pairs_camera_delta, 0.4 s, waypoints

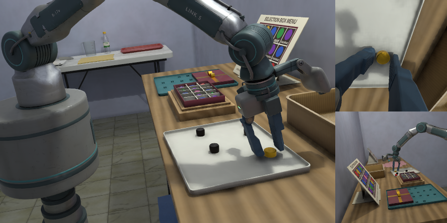R 257 79 731, 33 88 35, 93 -36 1, 35. Base. Camera 376, -11 -94 -33

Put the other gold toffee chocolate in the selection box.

position x=-1 y=+7 z=+2 rotation rx=+0.0 ry=+0.1 rz=-0.1 | base forward=+0 left=+0 turn_left=+0.0
